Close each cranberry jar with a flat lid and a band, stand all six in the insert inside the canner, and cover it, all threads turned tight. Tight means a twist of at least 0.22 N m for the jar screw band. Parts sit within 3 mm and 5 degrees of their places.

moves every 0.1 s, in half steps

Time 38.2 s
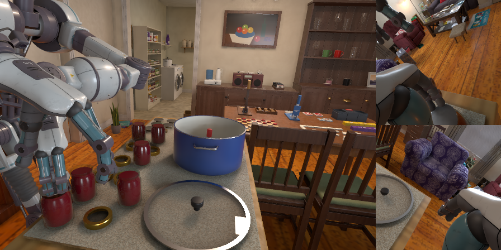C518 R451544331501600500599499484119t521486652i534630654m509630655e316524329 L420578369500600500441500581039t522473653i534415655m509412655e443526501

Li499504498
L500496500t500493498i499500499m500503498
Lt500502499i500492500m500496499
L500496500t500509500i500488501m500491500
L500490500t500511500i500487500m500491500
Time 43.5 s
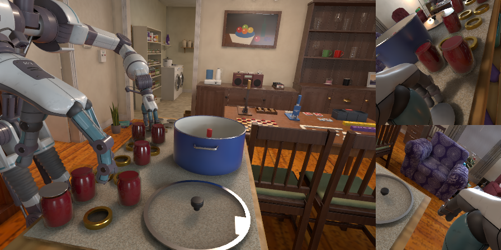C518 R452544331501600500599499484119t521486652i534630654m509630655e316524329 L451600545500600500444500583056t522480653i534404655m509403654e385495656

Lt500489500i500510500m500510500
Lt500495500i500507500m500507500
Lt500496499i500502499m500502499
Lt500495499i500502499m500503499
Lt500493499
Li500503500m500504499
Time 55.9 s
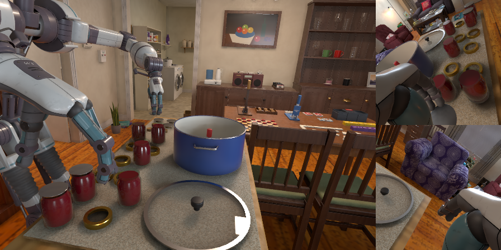C518 R452544331501600499599499484119t521486652i534630654m509630655e316524329 L460575534500600501463499593040t521472653i533414655m509410655e395490652

L507490366e608522435
L508490368e607520427
L509490365e604522417
L509492365499502498500e601524410
L509490367e596522403
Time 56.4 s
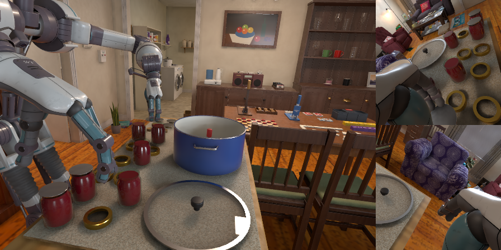C518 R452543331501600499599499484119t521486652i534630654m509630655e316524329 L462572498500600500464500593040t521472653i533414655m509410655e424496631

L509492367e590522397
L509488365e585520391
L508490368e578518385
L509492367499502498500e570518382
L509488367e561514378
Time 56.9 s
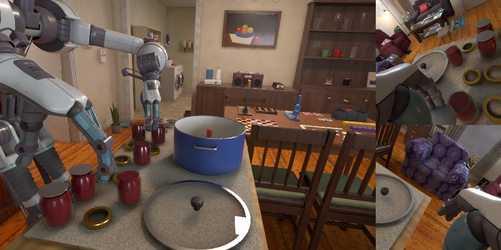C518 R452544331501600499599499484119t521486652i534630654m509630655e317524329 L464569459500600501465499594040t521472653i533414655m509410655e446501601

L509490367e553510375
L509490367e546510374
L509490367e538508371
L508492368500502500500e529506371
L509490367e522502370
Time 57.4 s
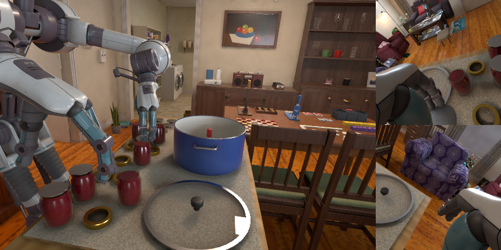C518 R452544331501600499599499484119t521486652i534630654m509630655e316524329 L466566424499600501466499594040t521472653i533414655m509410655e458502567

L509492367e514502371
L509494370e507502375
L507492386e501500391
L507494408e498500412
L505498451e497502453
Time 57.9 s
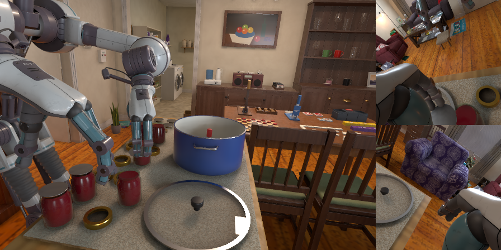C518 R451544331501600500599499484119t521486652i534630654m509630655e316524329 L468565394499600501466498594040t521472653i533414655m509410655e459502535

L504498485
hold
L503500505497502499500
hold
hold
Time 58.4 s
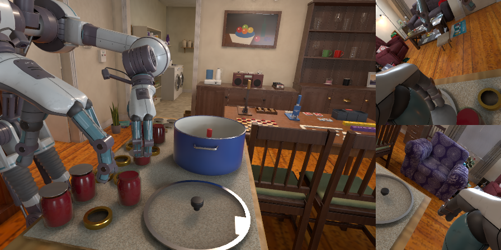C518 R452544331501600499599499484119t521486652i534630654m509630655e316524329 L468564394500600500467500594040t521472653i533414655m509410655e459502534

hold
L500502500
hold
L501502502
hold
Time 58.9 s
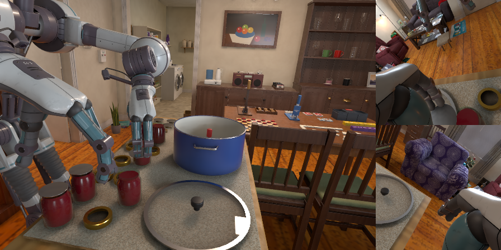C518 R452544331501600500599499484119t521486652i534630654m509630655e316524329 L468565394500600500467500594040t521472653i533414655m509410655e459502534

hold
hold
L482518491
L468536484
L462548481
L470546483
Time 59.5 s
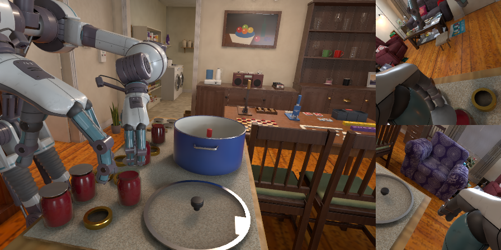C518 R452544331501600500599499484119t521486652i534630654m509630655e316524329 L463571392500600500467500594040t521472653i533414655m509410655e458507531

L480540490e494518487
L489532496
L497520499
L500514500
L502506499
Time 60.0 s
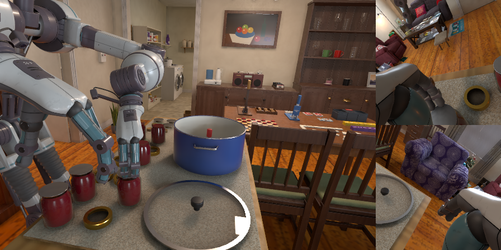C518 R452544331501600500599499484119t521486652i534630654m509630655e316524329 L460578390500600500467500594040t521472653i533414655m509410655e457510529

hold
hold
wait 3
L500498500
hold
hold
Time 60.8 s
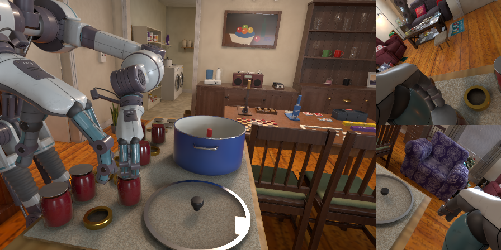C518 R452544331501600500599499484119t521486652i534630654m509630655e316524329 L461578390500600500467500594040t521472653i533414655m509410655e457510529

hold
L500498500t502489498i500503499m500506498
L500496500t501498500i500497500m500500499
L500496500t501507500i500490500m500494499
L500496500t500511500i500488500m500492500
L500488500t500512500i500490500m500492500
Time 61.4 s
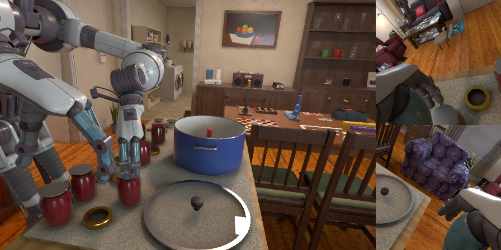C518 R452544331501600500599499484119t521486652i534630654m509630655e316524329 L461577390500600500467500594055t521479653i533404655m509404654e457510529

L500478504t500506500m500496500
L501466526i500499500
L504460554500498500500
L509466589e511474588
L511478615500498500500e507478612
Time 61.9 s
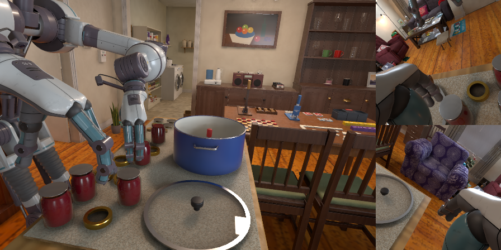C518 R452544331501600500599499484119t521486652i534630654m509630655e316524329 L462569403501600500466500594061t521483653i533402655m509401654e459506540

L513490629500496500500e500488624
L509500631501494502500e492494626
L509504631501494502500e483494626
L511504630501494502500e475492625
L511504630e468490624
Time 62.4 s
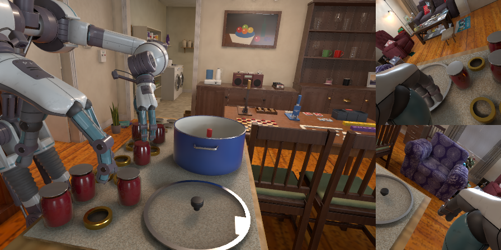C518 R452544331501600500599499484119t521486652i534630654m509630655e316524329 L465569438501600499461501592061t521483653i533402655m509401654e456503574

L511506630503496501500e463490622
L511504630503494501500e455486619
L509506631501494502500e448486618
L511504630501494502500e443482616
L511506630501494502500e435482611
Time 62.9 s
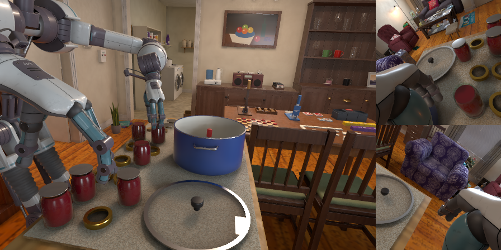C518 R452544331501600500599499484119t521486652i534630654m509630655e316524329 L467570468501600499457501590061t521483653i533402655m509401654e443500606

L512502627501494502500e428480605
L510502628501494502500e424478601
L508506629503494501500e421478595
L510506628503494501500e416478589
L512502627501494502500e411476583
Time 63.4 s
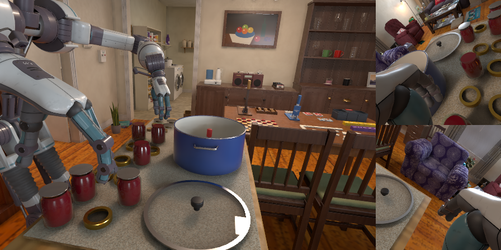C518 R452543331501600500599499484119t521486652i534630654m509630655e316524329 L470570506501600499452501587061t521483653i533402655m509401654e422495633

L511504630501494502500e410476576
L509508631501494502500e409478570
L510504628500496500500e409480561
L511504625500496500500e412480553
L509514626501494502500e417484544
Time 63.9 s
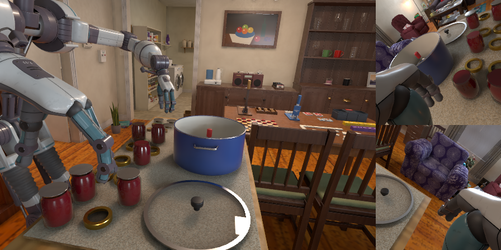C518 R451544331501600500599499484119t521486652i534630654m509630655e316524329 L473572540501600499448501585061t521483653i533402655m509401654e398489651

L510526624501494502500
L511538616500496500500
L508558587502496499500
L505560553
L501542521
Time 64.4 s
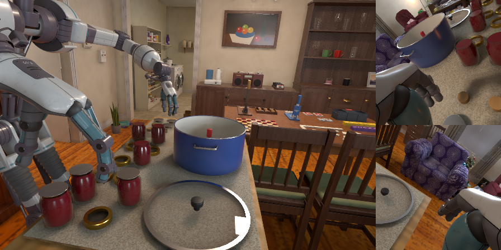C518 R451544331501600500599499484119t521486652i534630654m509630655e316524329 L475584563501600499445501583061t521483653i533402655m509401654e384489657

hold
hold
hold
hold
hold
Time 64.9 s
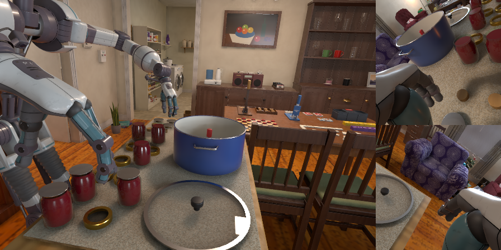C518 R451544331501600500599499484119t521486652i534630654m509630655e316524329 L475585563501600500445501583061t521483653i533402655m509401654e384489657

L502532499499500503500
L503562496
L501570497
L502552499
L500534500e514504493
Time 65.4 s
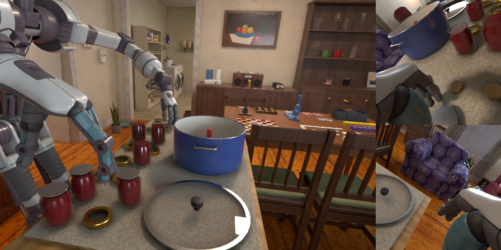C518 R452544331501600500599499484119t521486652i534630654m509630655e316524329 L476598562499600499445500583061t521483653i533402655m509401654e389493655

L498522501
hold
hold
L502500499
hold
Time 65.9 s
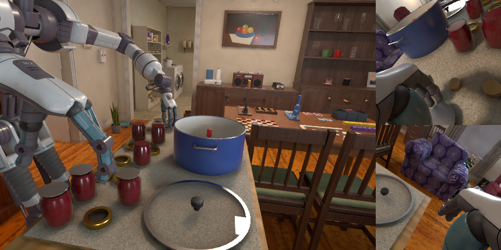C518 R452544331501600500599499484119t521486652i534630654m509630655e316524329 L476600563500600499445500583061t521483653i533402655m509401654e390493654

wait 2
Lt500496500i500503500m500503500
L501500502t500492500i500507500m500507500
Lt500489500i500510500m500510500
Lt500489500i500511500m500511500
L500500500t500499500i500500499m500499500
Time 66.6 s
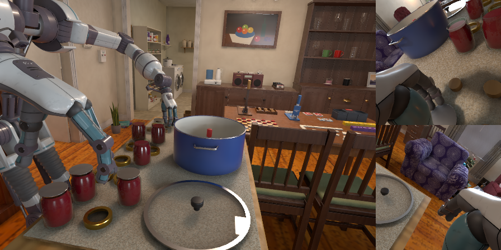C518 R451544331501600500599499484119t521486652i534630654m509630655e316524329 L476600563500600499445500583041t521473653i534412655m509411655e390493654

Lt500495499i500503499m500503499
Lt501494499
Lt501493499i500504500
Lt501493499m500504499
Lt501492499i499503500m499505499
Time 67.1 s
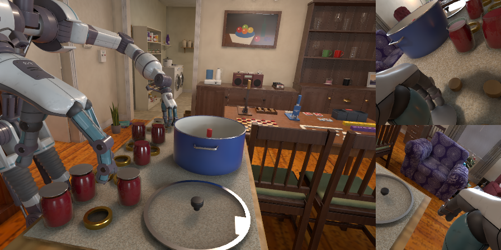C518 R451544331501600500599499484119t521486652i534630654m509630655e316524329 L476600563500600499445500583040t521472653i534413654m509410654e390493654

Lt501491499
L501496497t501490498i499503500m500506499
L501472488
L498444472t501488497i500504499m500507498
L495426443
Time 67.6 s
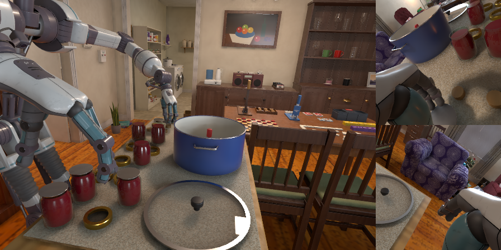C518 R452544331501600500599499484119t521486652i534630654m509630655e316524329 L476594560500600499445501583040t522471653i533414655m509410655e389492654

L492426413
L490434392
L491446384e560504469
L490456381e570502462
L491458380
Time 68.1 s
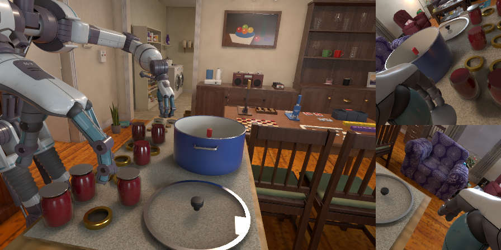C518 R452544331501600499599499484119t521486652i534630654m509630655e316524329 L473577530499600500445500583040t522472653i533414654m509410655e402492648

L489458379
L489460379
L489460379e583508433
L489460379e586502425
L489460379501500497500e585502419
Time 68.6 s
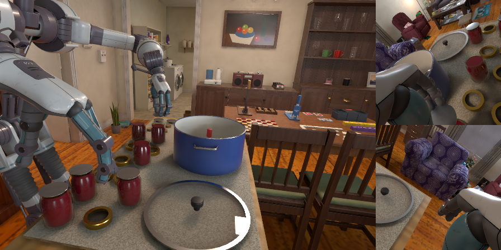C518 R452544331501600499599499484119t521486652i534630654m509630655e316524329 L470566498499600500445500583040t522471653i533414654m509410655e423494632

L489460379e582504412
L490460378e579502405
L490466378e575502398
L488480377e572508390
L490494381e563514390
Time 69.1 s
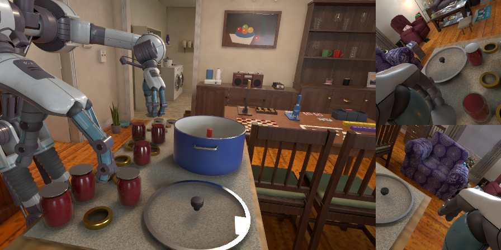C518 R451544331501600499599499484119t521486652i534630654m509630655e316524329 L467558469500600500444500583040t522471653i533414654m509410655e444495606

L491522407e543524413
L495542443
L496536478
L498514496
hold
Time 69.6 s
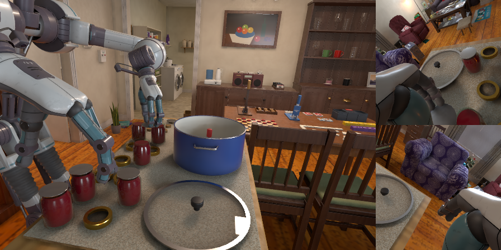C518 R452543331501600499599499484119t521486652i534630654m509630655e316524329 L466564455500600500445500583040t522471653i533414654m509410655e450500592

hold
hold
hold
L487518491
L473536480
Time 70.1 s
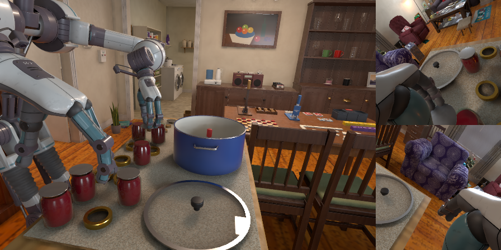C518 R452544331501600500599499484119t521486652i534630654m509630655e316524329 L465565454500600500445500583040t522471653i533414654m509410655e450501592

L466550476
L472548478
L482542486
L493532495e500512491
L498522501e498504496
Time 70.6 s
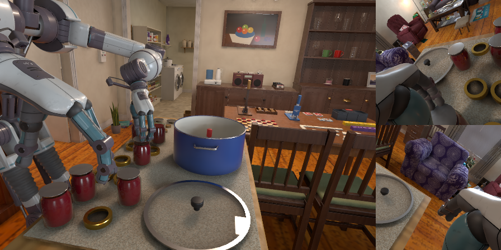C518 R452544331501600500599499484119t521486652i534630654m509630655e316524329 L459577449500600500445500583040t522471653i533414654m509410655e450509587

L501514502e499504498
L500508500e499504498
Le500502500
hold
hold
L501498502t501489498m500507498
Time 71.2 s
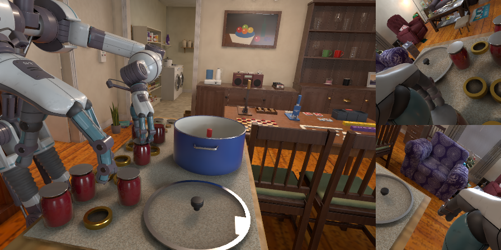C518 R452544331501600500599499484119t521486652i534630654m509630655e316524329 L459579449500600500445500583040t522471653i533414654m509410655e450510587

L501494502t500494499i500500499m500503499
L500496500t500503500i500493500m500497499
L499498498t500510501i500489501m500492500
L500490500t500512500i500489501m500492500
L500478504
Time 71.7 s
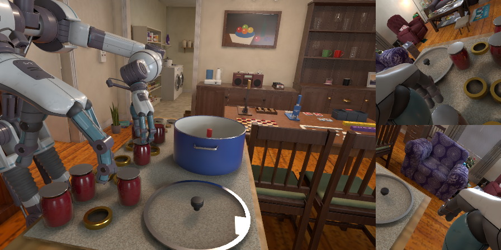C518 R452544331501600500599499484119t521486652i534630654m509630655e316524329 L459578449500600500445500583051t522477653i533406655m509405654e450509587

L503466525t500504500i500498500m500498500
L507460552
L514468589
L516484617t500499500e450466608
L517498629501502502500e438466616
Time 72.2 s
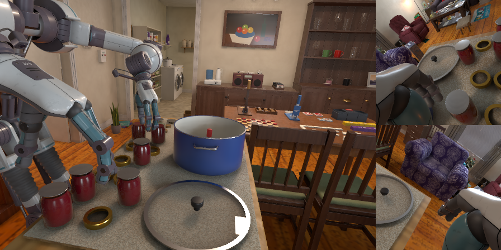C518 R452544331501600500599499484119t521486652i534630654m509630655e316524329 L461570466501600500445501583061t522483653i534402655m509401654e444502604

L520504630e430470613
L519508628e423476608
L518510626e417476600
L518508626e413472592
L519510628e414472583
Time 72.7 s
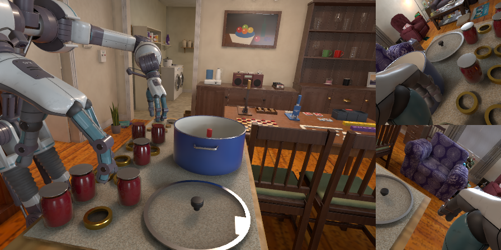C518 R452543331501600500599499484119t521486652i534630654m509630655e316524329 L466571500501600500446500584061t522482653i534402655m509401654e423495632

L517512629e411476578
L519510628e411478569
L521508627500502500500e412478562
L518510626e415480554
L517510627e418482546
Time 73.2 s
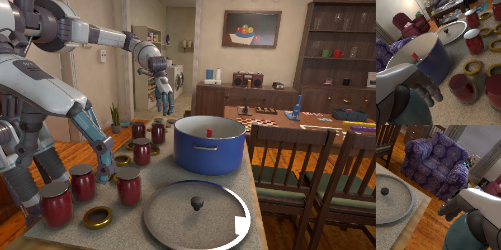C518 R451544331501600500599499484119t521486652i534630654m509630655e316524329 L471574534501600500446501584061t522482653i534402655m509401654e399489650

L521506627
L518512626
L518516626
L518518626501502502500
L518526620
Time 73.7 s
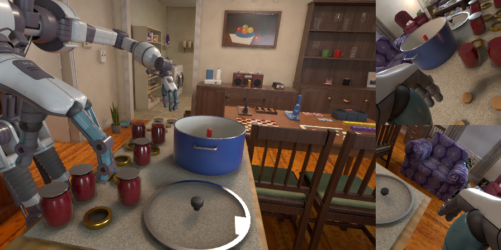C518 R451544331501600500599499484119t521486652i534630654m509630655e316524329 L476577565501600500446501584061t522482653i534402655m509401654e381486658

L515538597500500500500
L510546568
L506532535
hold
L500500500
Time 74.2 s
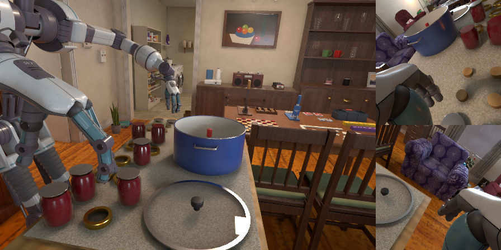C518 R452544331501600500599499484119t521486652i534630654m509630655e316524329 L479585584500600499447501584061t522482653i534402655m509401654e378487659

hold
hold
hold
L502532499
L502562499
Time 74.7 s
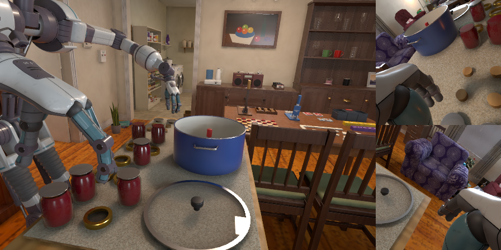C518 R451544331501600500599499484119t521486652i534630654m509630655e316524329 L479587584501600500446501584061t522482653i534402655m509401654e378487659

L499568498
L502552499e521508492
L500534500
L500520500
L498510501
